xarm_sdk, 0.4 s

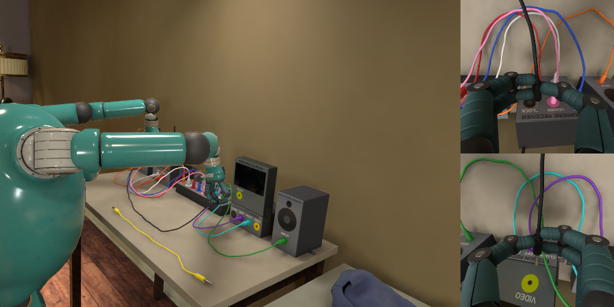R 575 -194 97, 12 -26 -96, 2 97 -26, 6, tips 0 -11 128, 12 11 129, -12 12 130. L 572 315 162, 9 9 -99, -2 100 9, 5, tips 0 12 129, 12 -10 129, -12 -11 130. Base. Camera -207 -1089 554, 66 72 -22, 75 -65 9
right.set_servo_cartesian([574.6, -194.1, 97.2, -165.1, 7.0, -179.3])
right.set_gripper_position(37)
right.move_thumb(0.0, -11.1, 128.1)
right.move_index(11.5, 11.2, 129.3)
right.move_middle(-11.5, 11.8, 130.4)
left.set_servo_cartesian([572.0, 315.1, 161.9, 174.9, 5.2, -179.6])
left.set_gripper_position(35)
left.move_thumb(0.0, 11.9, 128.5)
left.move_index(11.5, -9.9, 129.2)
left.move_middle(-11.5, -11.0, 130.2)
base.move(0.0, 0.0, 0.0)

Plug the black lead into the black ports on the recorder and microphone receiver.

right.set_servo_cartesian([588.4, -189.2, 36.7, -164.8, 6.5, -175.0])
right.set_gripper_position(0)
right.move_thumb(0.0, 4.3, 117.1)
right.move_index(11.5, -1.4, 122.1)
right.move_middle(-11.5, -3.4, 121.3)
left.set_servo_cartesian([586.7, 309.1, 121.5, 174.9, 5.0, -184.3])
left.set_gripper_position(0)
left.move_thumb(0.0, -3.9, 117.1)
left.move_index(11.5, 2.2, 122.5)
left.move_middle(-11.5, 3.7, 122.0)
base.move(-0.1, 0.0, 0.0)
